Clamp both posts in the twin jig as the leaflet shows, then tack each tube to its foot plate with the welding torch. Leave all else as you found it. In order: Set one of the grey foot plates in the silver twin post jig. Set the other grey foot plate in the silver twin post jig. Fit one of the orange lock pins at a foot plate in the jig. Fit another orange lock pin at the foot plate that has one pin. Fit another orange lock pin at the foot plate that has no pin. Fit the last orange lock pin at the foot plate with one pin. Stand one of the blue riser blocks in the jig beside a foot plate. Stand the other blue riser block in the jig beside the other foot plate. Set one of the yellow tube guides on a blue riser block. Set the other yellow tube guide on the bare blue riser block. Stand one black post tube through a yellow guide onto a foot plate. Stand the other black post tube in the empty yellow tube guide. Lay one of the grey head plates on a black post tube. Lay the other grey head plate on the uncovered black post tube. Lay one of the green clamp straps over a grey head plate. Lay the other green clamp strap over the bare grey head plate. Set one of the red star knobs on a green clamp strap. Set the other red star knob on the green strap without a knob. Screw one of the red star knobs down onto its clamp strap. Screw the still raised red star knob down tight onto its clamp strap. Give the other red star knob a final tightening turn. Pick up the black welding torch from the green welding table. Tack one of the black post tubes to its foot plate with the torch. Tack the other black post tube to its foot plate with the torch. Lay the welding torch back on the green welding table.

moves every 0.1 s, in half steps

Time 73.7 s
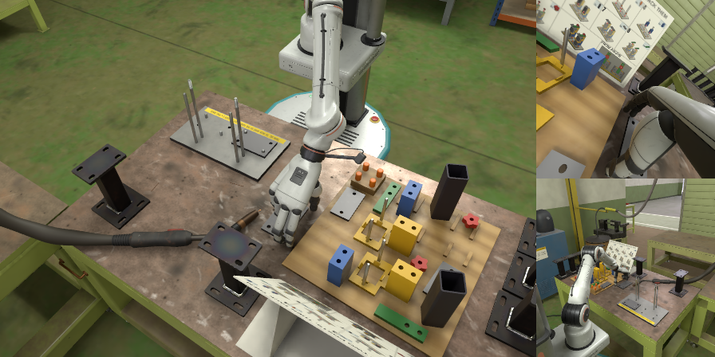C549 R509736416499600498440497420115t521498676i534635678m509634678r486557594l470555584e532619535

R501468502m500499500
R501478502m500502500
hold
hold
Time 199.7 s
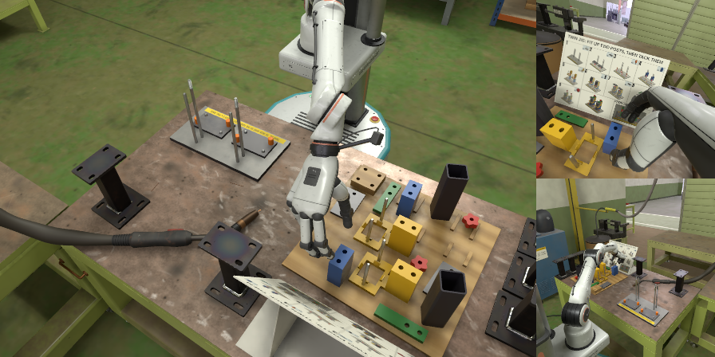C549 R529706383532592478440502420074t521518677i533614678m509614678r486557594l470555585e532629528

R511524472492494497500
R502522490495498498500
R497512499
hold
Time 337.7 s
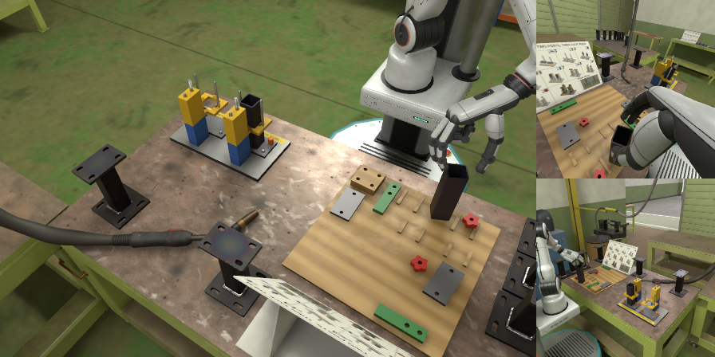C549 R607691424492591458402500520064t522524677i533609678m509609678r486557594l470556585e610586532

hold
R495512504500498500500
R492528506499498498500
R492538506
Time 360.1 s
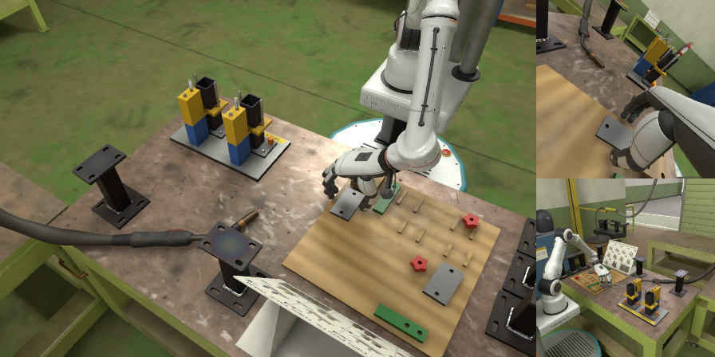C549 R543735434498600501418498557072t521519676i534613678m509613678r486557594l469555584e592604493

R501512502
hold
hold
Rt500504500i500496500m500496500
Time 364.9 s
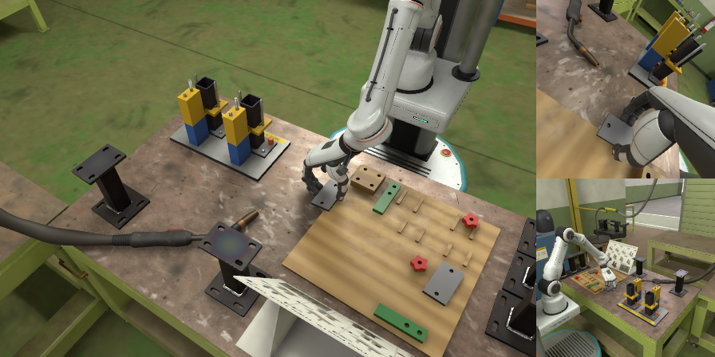C549 R530737443515598489421519558051t521529677i533601677m509602677r485561580l469559572e584599503

Rt501511498i500498500
R498502505t501507499i500499500m499499500r500499502l501500502
Rr500499503l501499503
Rr500499504l501499504
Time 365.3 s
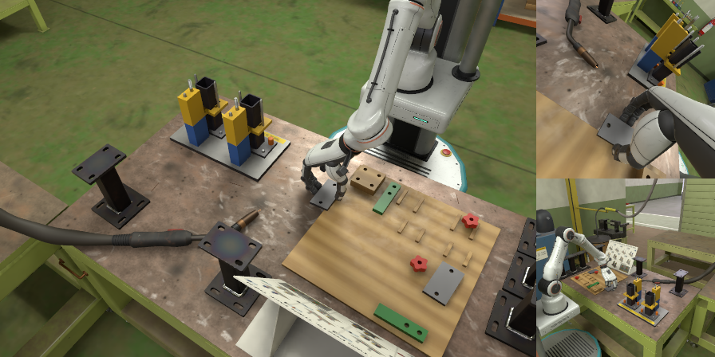C549 R529737444514599490421517559052t521528677i533602678m509602678r485560582l469559574e584599503

Rt501507499i500499500
Rt500503500m500499500r500500499l501500500
Rt500499500i500501500m500501500l500501498
hold
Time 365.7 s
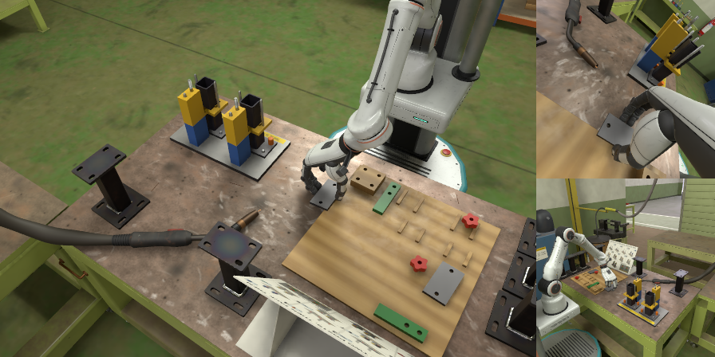C549 R529737444514599490421517559053t521527677i533602678m508603678r486560583l469558575e584599503

Rt500499500i500502500m500502500r500500499
Rt500498500i500503500m500503500
Rt500496500i500506500m500504500
Rt500494500i500510501m500506500r500499503l500499502
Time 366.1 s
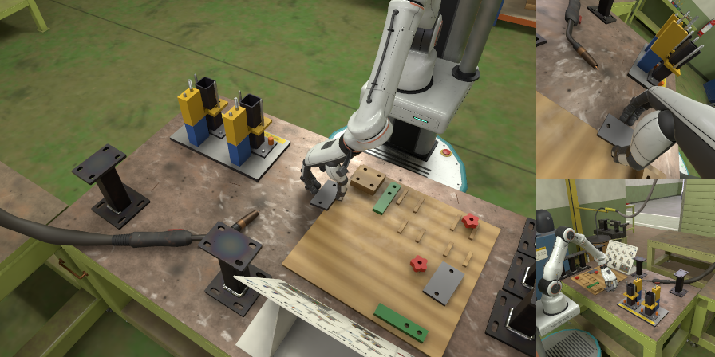C549 R529737444513599490421517559058t521525677i533603677m509605677r486560582l469559574e584599503

Rt500496500i500511501m500507500r500500505l501496505
Rt500499500i501511501m501506501r500499505
Ri501511501m501504501l501499503
R500504504r500500503l501500502
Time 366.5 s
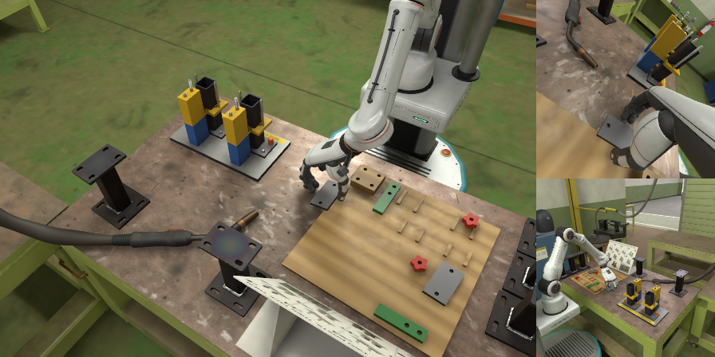C549 R529737444513599490421516559068t521521677i533610678m509612678r486559587l469555579e584599503

Ri501508500r500500503l501500502
Ri501508500m500502500r500500503l501500502
Rr500500503l500500503
hold
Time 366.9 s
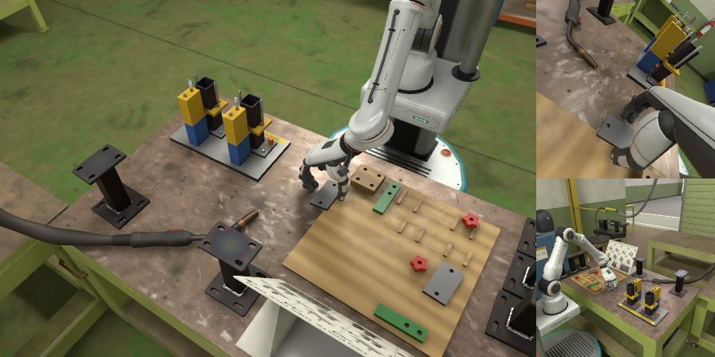C549 R529737444512599490421516559070t521522677i534613678m509613678r486559591l470555582e584599503

Ri501505501r500499502l500500502
Rm499500500
Ri500504501r500499501
Rm500499500r500499501
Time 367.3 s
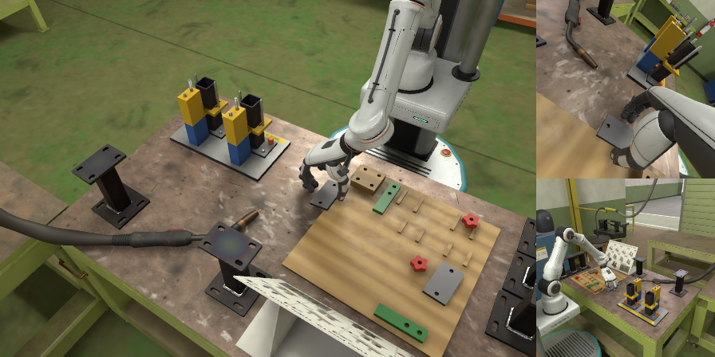C549 R529737444512599490421516559070t521522677i534612678m509613678r486558593l469555584e584599503

Rm500498500
hold
Ri501504501m500499500
hold
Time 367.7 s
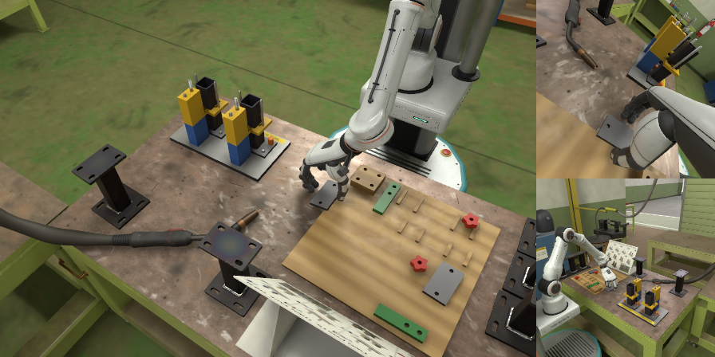C549 R529737444512599490420516559069t521522677i534612678m509611678r486557594l469555584e584599503

hold
Ri500504500
hold
Ri500503500
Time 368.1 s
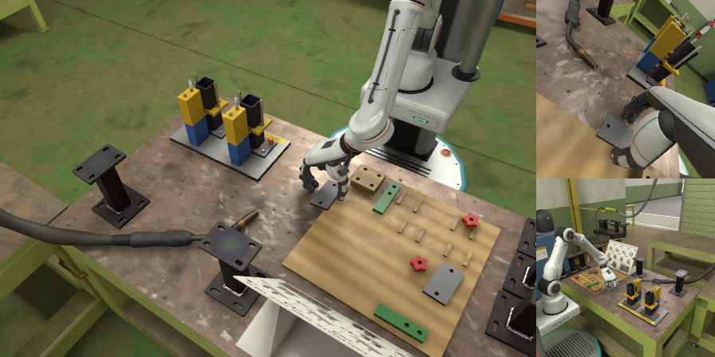C549 R529737444512599490421516559069t521522677i534612678m509611678r486557594l469555584e584599503

hold
hold
hold
hold
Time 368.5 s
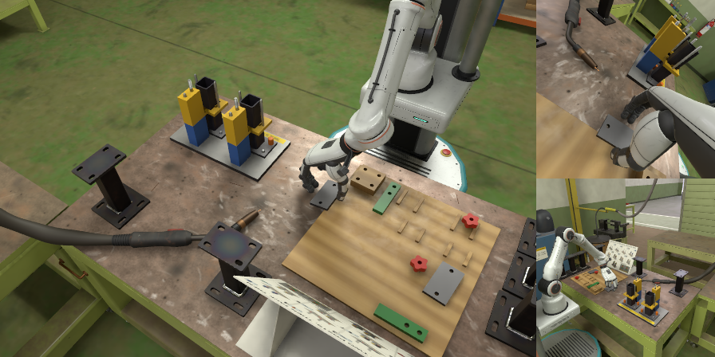C549 R529737444512599490420516559068t521522677i534612678m509611678r486557594l469555584e584599503

hold
R502488504t501498500i501505500m500502500
R502468504499502498500t501492500i501512500m500508500
R499454503500510500500t500487500i500513500m500513500
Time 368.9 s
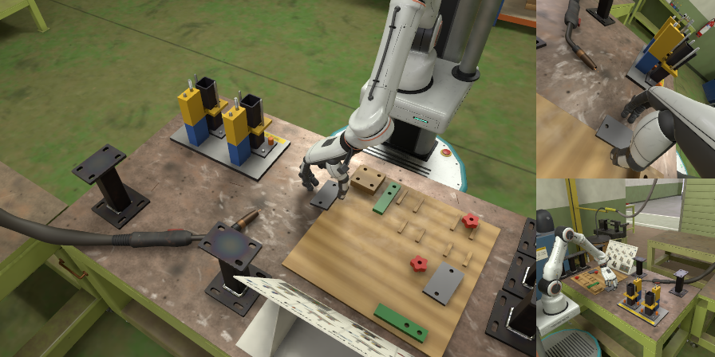C549 R529734444512599490421516559075t521519677i534618678m509614678r486557594l469555584e585598505

R499454503503518501500t500483500i499513500m500517500
R500460500503528501500t500482500i499513500m500517500
R500464500505534502500
R500474500507536501500
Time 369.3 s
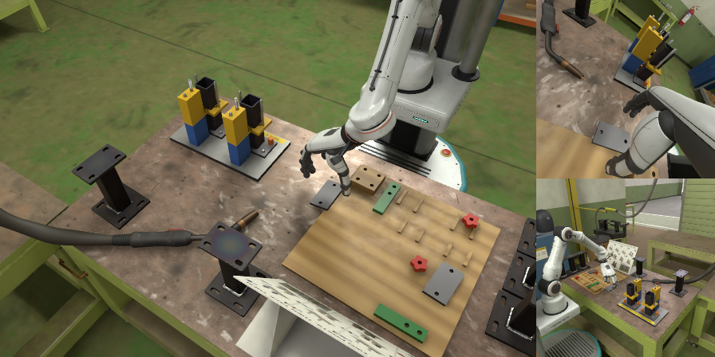C549 R529725444509599490434514574115t521498677i533635678m509635678r486557594l469555584e585597505

R502482499506536499500
R502490499504536500500
R501496502504536500500
R501498502503536501500
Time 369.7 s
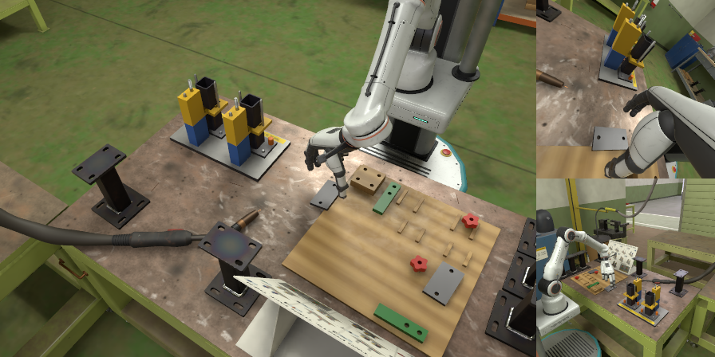C549 R529722444506599492456510589118t521496677i533636678m509636678r486557594l469555584e583601501

R503498501503538501500
R503496501502538504500
R501496502502536504500
R501496502501536502500
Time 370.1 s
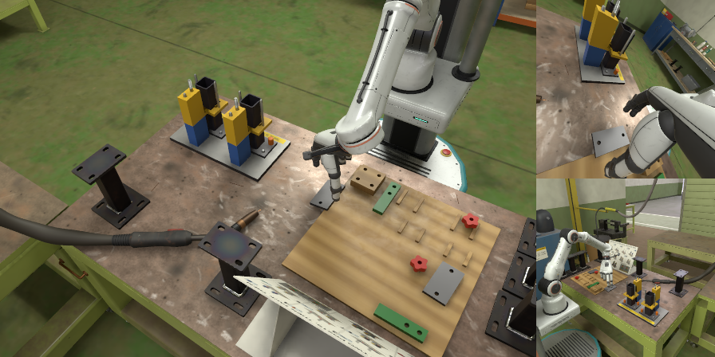C549 R530722444501600492483508598118t521496677i533636678m509636678r486557594l469555584e580604497

R501496502503536501500
R503496501503536501500
R503496501501536502500
R501496502501536502500
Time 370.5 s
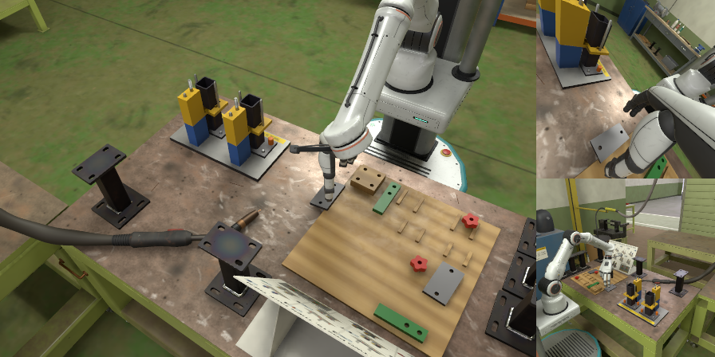C549 R530721444498600494511507599118t521496677i533636678m509636678r486557594l469555584e577607494

R501498502503536501500
R500500500502536499500
R500502500504536498500
R499506503504536498500
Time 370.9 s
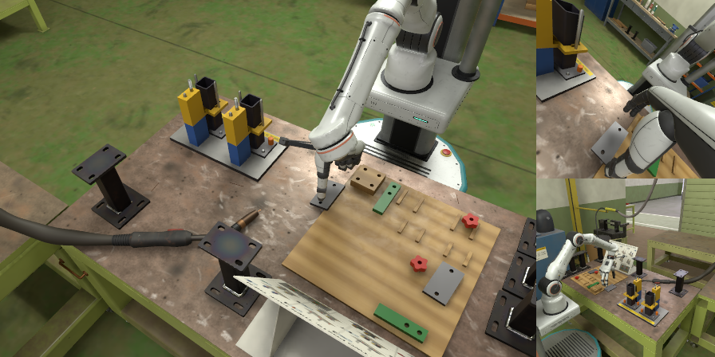C549 R530721444496600496535505594118t521496677i533636678m509636678r486557594l469555584e572611492

R498512501504534498500
R498518501502530499500
R499524503500524500500
R499526503500514500500
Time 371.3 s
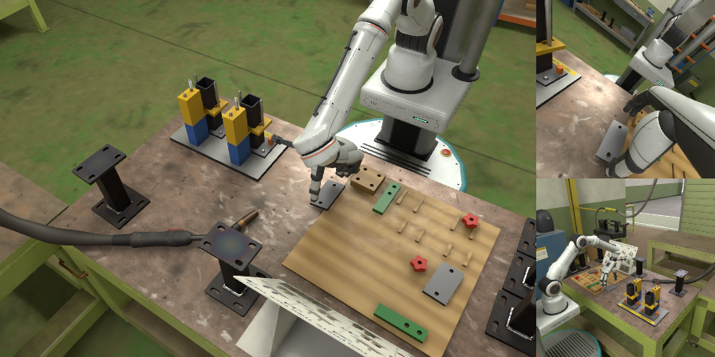C549 R529725444496600501558502581118t521496677i533636678m509636678r486557594l469555584e568615490

R501526502
R501516502
R501504502498500501500
hold
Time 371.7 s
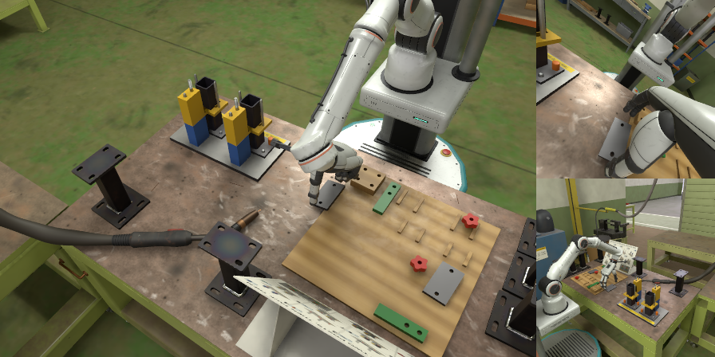C549 R530729444496600501560502580118t521496677i533636678m509636678r486557594l469555584e567617489

hold
hold
hold
hold
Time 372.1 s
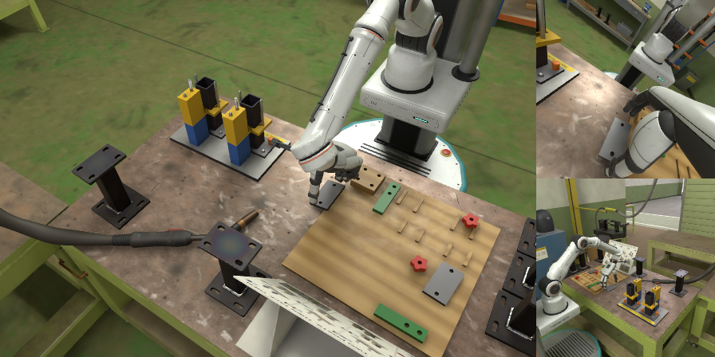C549 R530729444496600501560502580118t521496677i533636678m509636678r486557594l469555584e567617489

hold
hold
hold
hold
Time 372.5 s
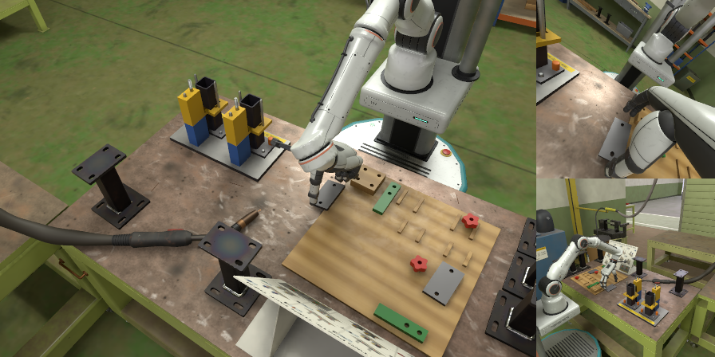C549 R530729444496600501560502580118t521496677i533636678m509636678r486557594l469555584e567617489

hold
hold
hold
hold
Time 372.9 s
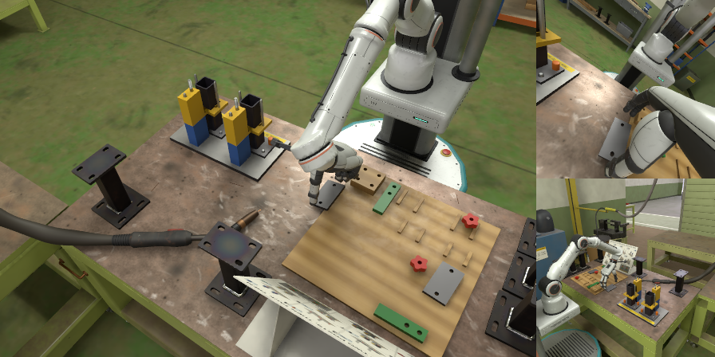C549 R530729444496600501560502580118t521496677i533636678m509636678r486557594l469555584e567617489

hold
hold
hold
hold
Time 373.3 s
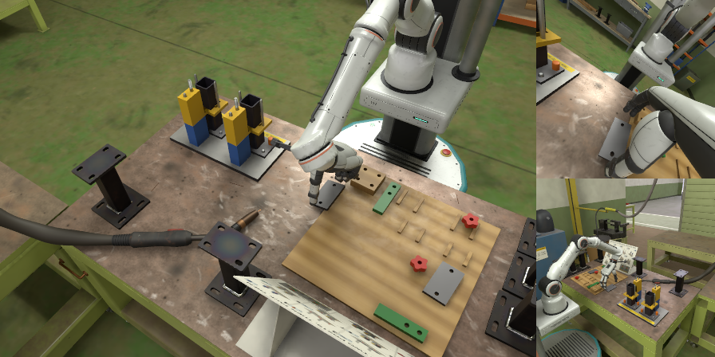C549 R530729444496600501560502580118t521496677i533636678m509636678r486557594l469555584e567617489

hold
hold
hold
hold
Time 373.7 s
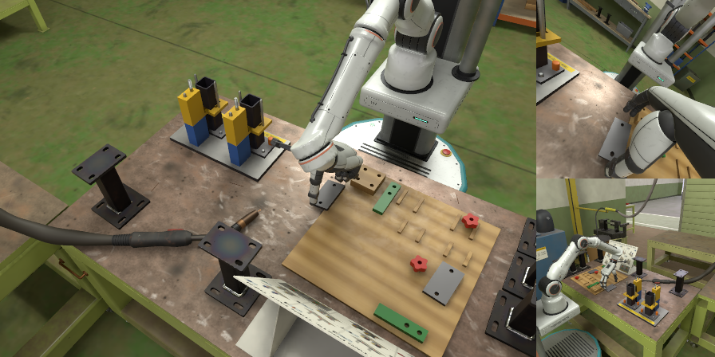C549 R530729444496600501560502580118t521496677i533636678m509636678r486557594l469555584e567617489

hold
hold
hold
hold
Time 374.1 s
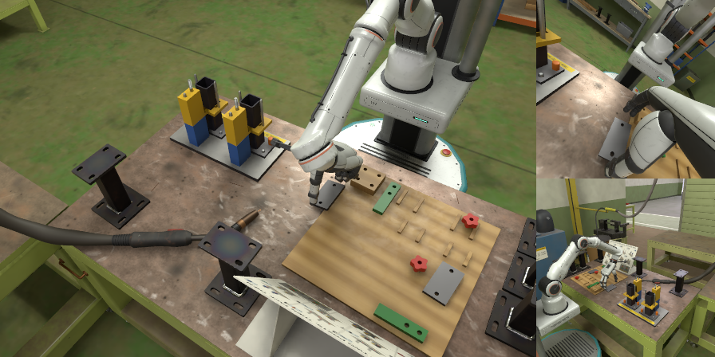C549 R530729444496600501560502580118t521496677i533636678m509636678r486557594l469555584e567617489

hold
hold
R499502503
R499514503500498500500
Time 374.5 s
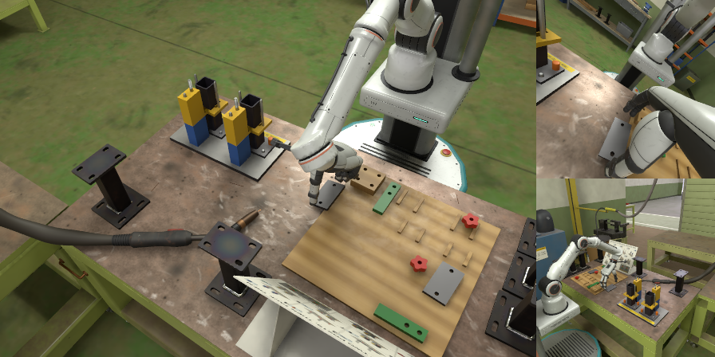C549 R529729444496600501560502580118t521496677i533636678m509636678r486557594l469555584e567617489

R498528501
R498532501499498498500
R501528502
R501526502
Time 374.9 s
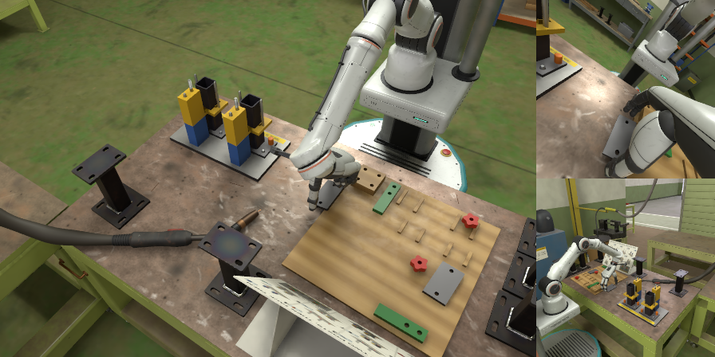C549 R529736444497600501559501581118t521496677i533636678m509636678r486557594l469555584e565620487

R501522502
R499512503500500500500
hold
hold
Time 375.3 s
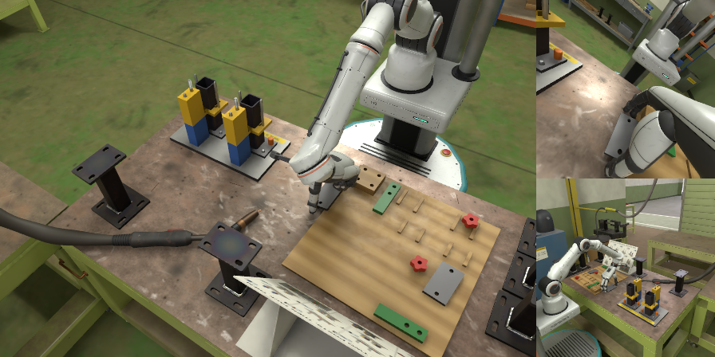C549 R529738444498600501559500581118t521496677i533636678m509636677r486557594l469555584e565622486

hold
Rt500505500i500496500m500494501
Rt500510500i500490500m500489501
Rt500512500i500489500m500487501
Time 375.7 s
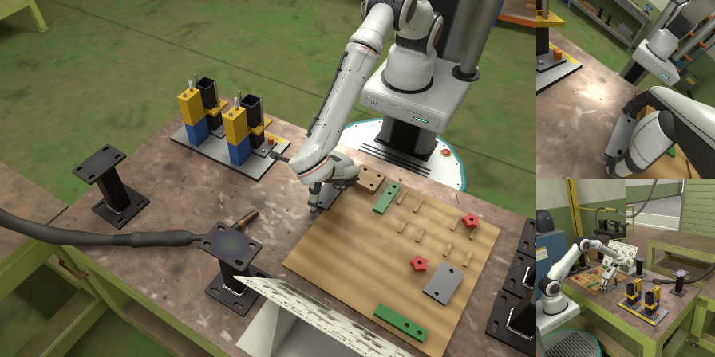C549 R529738444498600502559500581110t522502677i533631678m509634678r486557594l469555584e564622486

Rt500502500i500501500m500498500
Rt500513501i500498501m500495500r500500498l501501498
Rt501529500i499488501m500488500r500500496l501501496
Rt502542496i499480500m500481498r500500496
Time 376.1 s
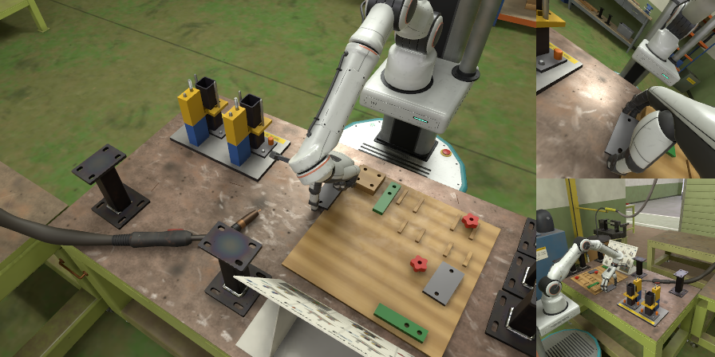C549 R529738444498600501559500581099t522508677i533628679m509629677r486557592l470556582e564622486

Rt502539496m500481498r500500496l501501496
Rt502541495i499477499m500478498r500500496l501501497
Rr500501496l501501497
Rm499478498r500501496l500501497
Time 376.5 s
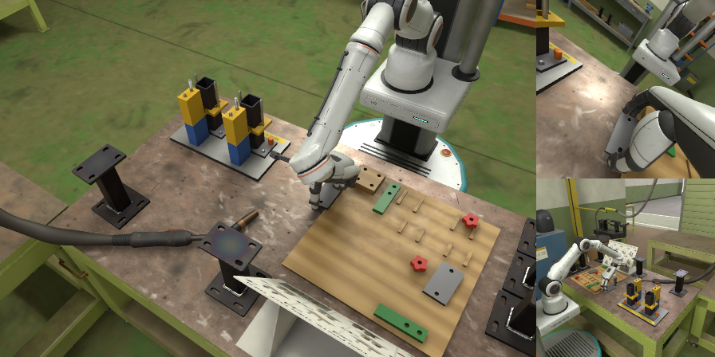C549 R529738444498600501559500581097t522509677i534628678m509628677r486557587l470557578e565621486

Rr500501496l500501497
R500498500
R500484500r499501496l500501497
R500472500
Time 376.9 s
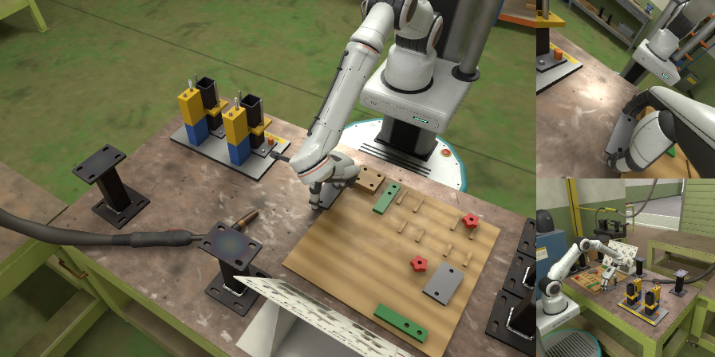C549 R529738444498600501559501581097t522509677i534627678m509628678r486558582l470558574e565621487

R501466502
R501470502t502542494r500502499l500501499
hold
hold
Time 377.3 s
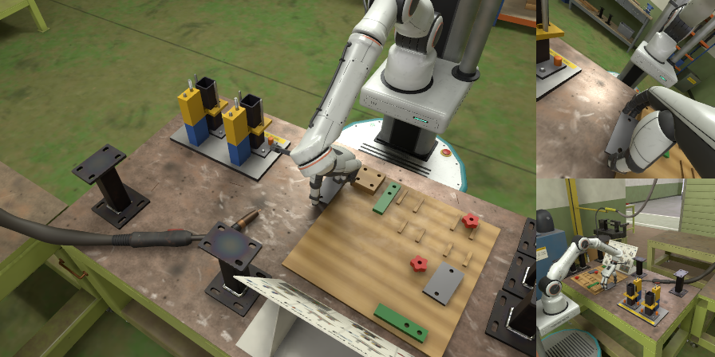C549 R529733444497600501559501581097t522509677i534627678m509628678r486560580l469560572e566618488

Rr499502499
hold
Rt502540495i498479499
Rt502539496m500480498
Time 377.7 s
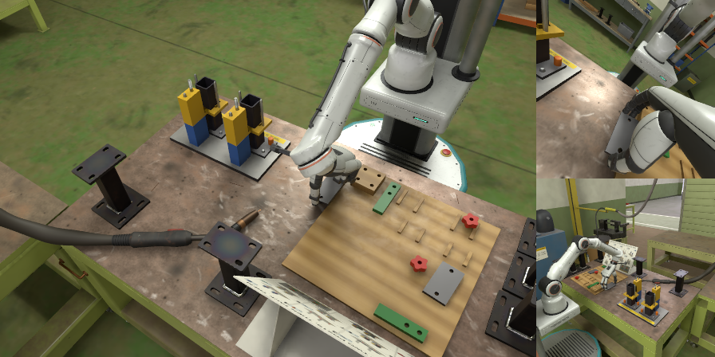C549 R529733444497600501559501581097t522509677i534627678m509627678r485561579l469560572e566619488

hold
Rt502537496i499481500m500482498
hold
Rt501536497i499482500m500483498
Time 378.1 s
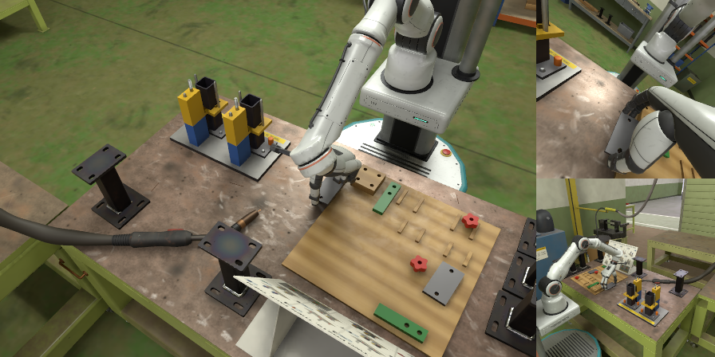C549 R529733444497600501559501581097t522508677i533627678m509627678r485561579l469560572e566619488

Rt501535497
hold
Rt501536496
Rt502537496i499481500m500482498
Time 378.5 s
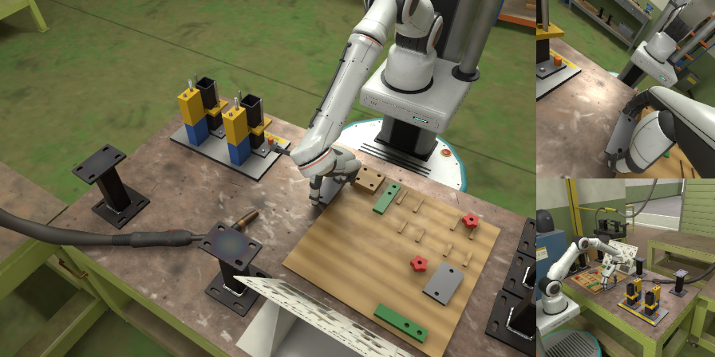C549 R529733444497600501559501581098t522508677i534627678m509627678r485561579l469560572e566619488

hold
hold
hold
hold
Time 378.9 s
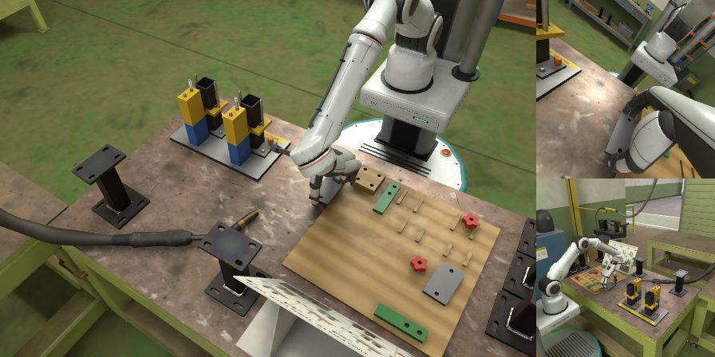C549 R529733444497600501559501581097t522508677i534627678m509627678r485561579l469560572e566619488

hold
hold
hold
hold
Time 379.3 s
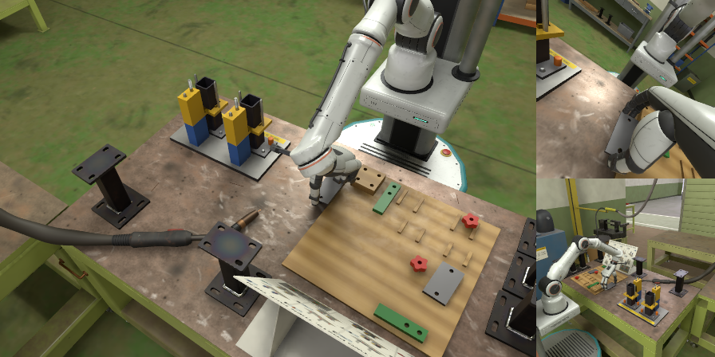C549 R529733444497600501559501581097t522508677i534627678m509627678r485561579l469560572e566619488

hold
hold
R494482510500492500500
R485468519501486502500
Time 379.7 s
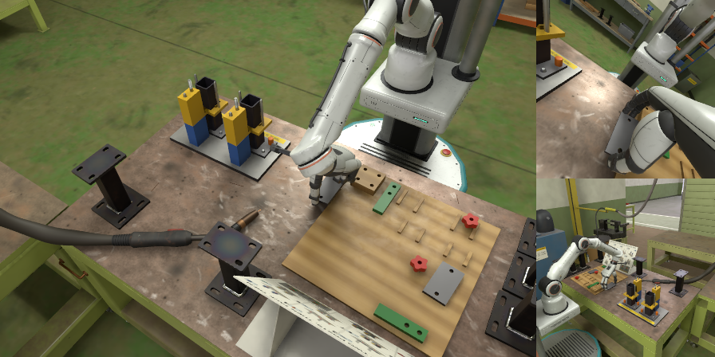C549 R529732445497600501557501582097t522508677i534627678m509627678r485561579l469560572e566618489

R476452528499480503500
R470444535501474502500
R467434541502468504500
R464428544502464504500
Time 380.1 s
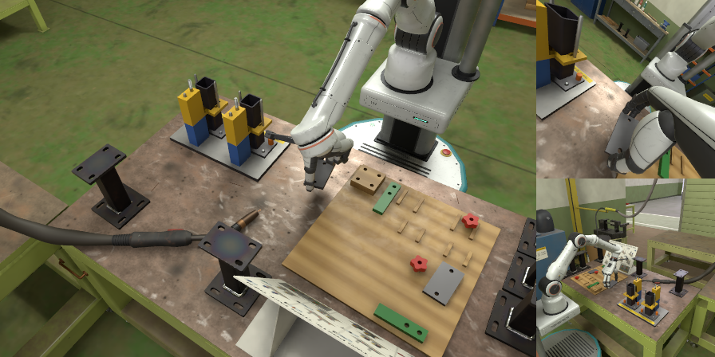C549 R522721451495600499540503591097t522508677i534627678m509627678r485561579l469560572e569610495

R463424547504464503500
R463424547504464505500
R463426547504466505500
R462428545504466505500
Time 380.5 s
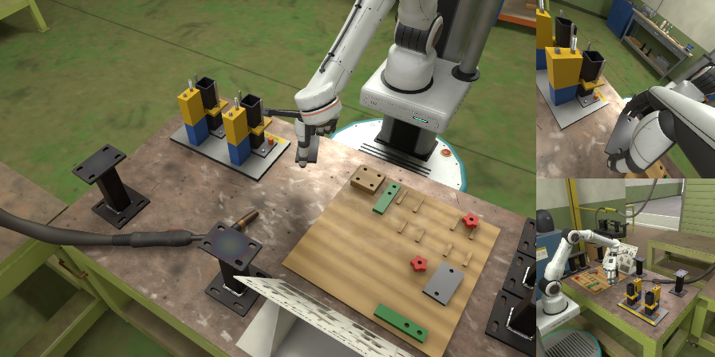C549 R514705461493600498514503599097t522508677i534627678m509627678r485561579l469560572e575601505

R462430545505464506500
R462430545505464506500
R462432545504466505500
R458434545504466505500
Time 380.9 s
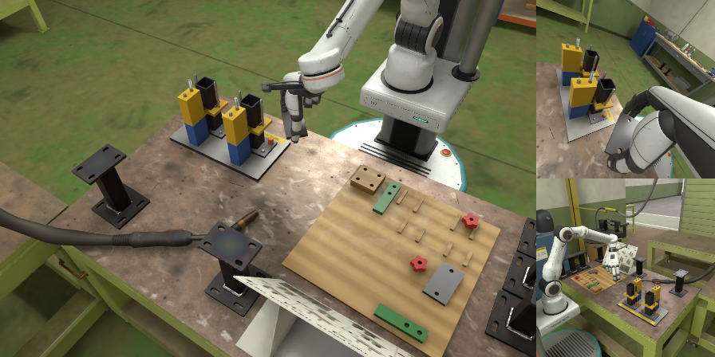C549 R505691471490600498487501599097t522508677i534627678m509627678r485561579l469560572e581594516

R458438545503466505500
R455442544503464505500
R453446545501464506500
R455452544500464504500
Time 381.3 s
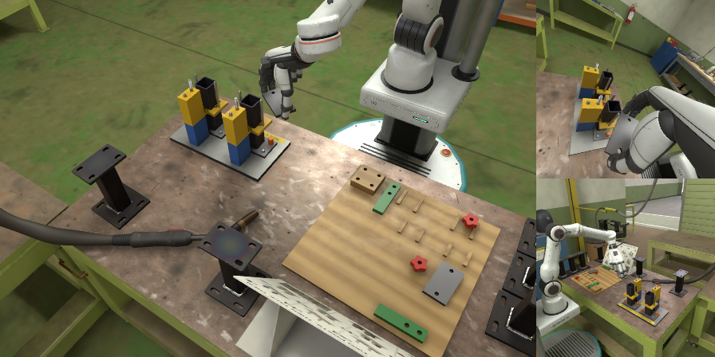C549 R495679480488599496461500592097t522508677i534627678m509627678r485561579l469560572e587589527

R453458545500464504500
R454468543500466504500
R455482540500466504500
R459494538498464505500
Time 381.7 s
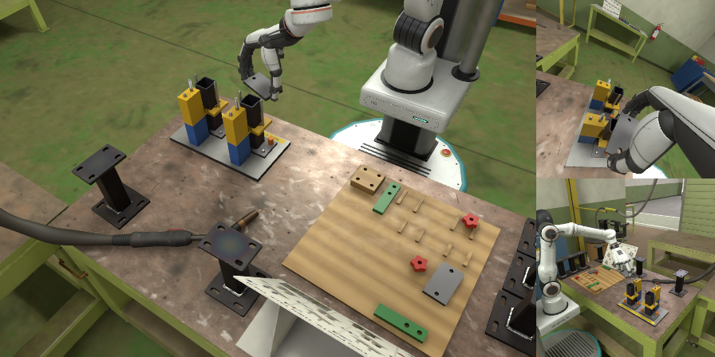C549 R485673488489599492438499578097t522508677i534627678m509627678r485561579l469560572e592586536

R461506535497464504500
R465516533497466504500
R472526525498472505500
R480532519498480505500
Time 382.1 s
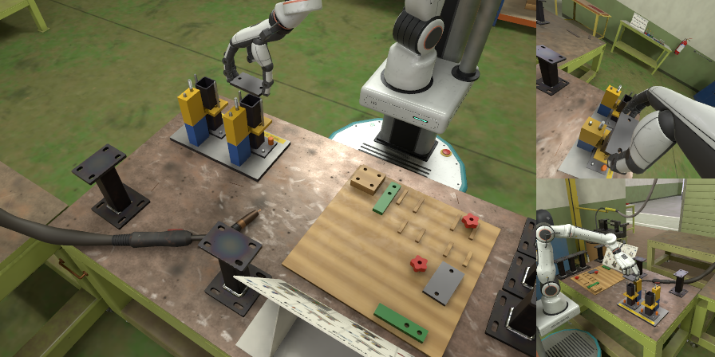C549 R477678495490599488420500560097t522508677i534627678m509627678r485561579l469560572e595586540

R489532510498490505500
R497526504499496503500
R502514499
hold
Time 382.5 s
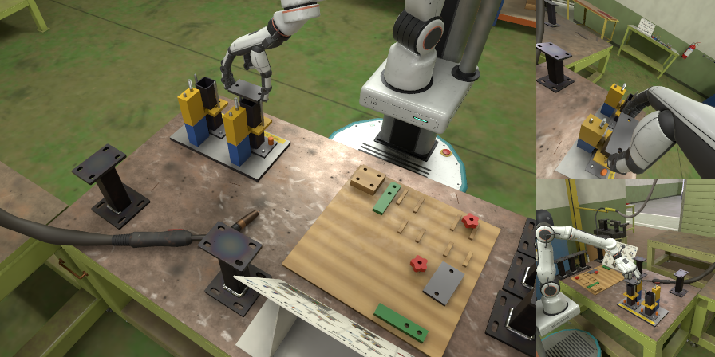C549 R475684496490599487417499556097t522508677i534627678m509627678r485561579l469560572e595586540

hold
R501496502
hold
hold
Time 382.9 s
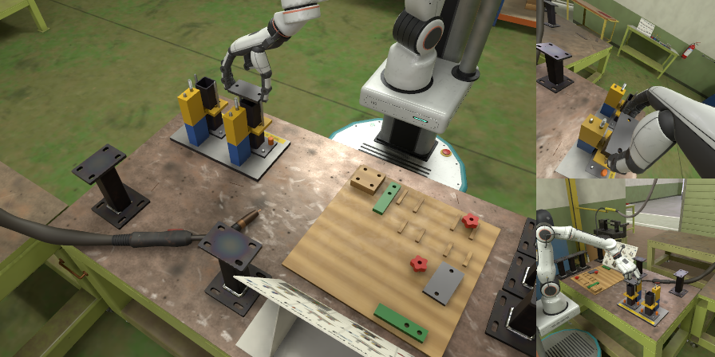C549 R475684496489599487417499556097t522508677i534627678m509627678r485561579l469560572e595586540

hold
hold
hold
hold
